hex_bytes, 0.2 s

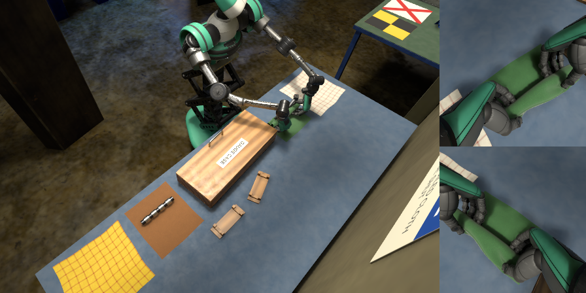R 353 1215 1011, -29 75 60, 67 60 -43, 27, tips 18 24 125, 21 66 126, 4 65 127, -13 55 121, -28 57 109. L 445 1216 1104, -61 74 29, -43 -61 67, 24, tips 16 -25 124, 20 -66 126, 4 -61 126, -13 -57 122, -28 -58 109. Base. Camera 2069, 2 82 57, 100 -2 0

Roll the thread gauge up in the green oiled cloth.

7F581381C77B7E77F0E018008008008008008008008008008008008008008008007F47E981A87C7DA812E6F800800800800800800800800800800800800800800800800800800
